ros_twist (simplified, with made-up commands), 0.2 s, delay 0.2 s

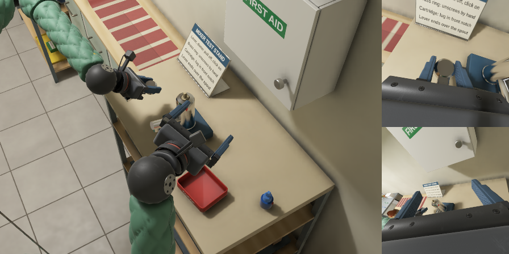R 749 -18 364, 67 70 -26, 63 -71 -31, 110. L 673 381 91, 72 32 -62, 41 -91 0, 40. Base. Camera 605 -571 1090, 12 60 -79, 98 -21 -1

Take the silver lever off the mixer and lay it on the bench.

right_twist: {linear: {x: 0.000, y: 0.000, z: 0.000}, angular: {x: 0.00, y: 0.00, z: 0.00}}
right_gripper: {position: 0.110}
left_twist: {linear: {x: -0.012, y: 0.016, z: -0.107}, angular: {x: 0.00, y: 0.00, z: 0.03}}
left_gripper: {position: 0.001}
cmd_vel: {linear: {x: 0.000, y: 0.000}, angular: {z: 0.00}}
